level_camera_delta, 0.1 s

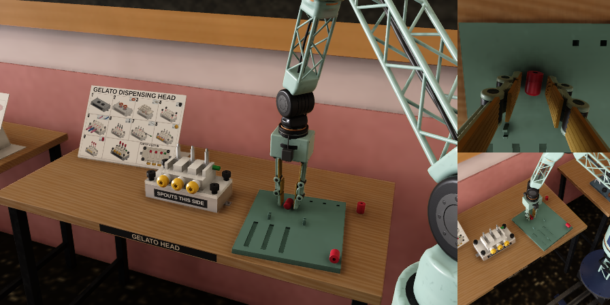R 213 716 1277, 3 100 6, 92 0 -40, 41. Base. Camera 765, 1 40 92, 100 -2 0

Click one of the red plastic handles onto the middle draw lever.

R500505500500500500501 B500500500
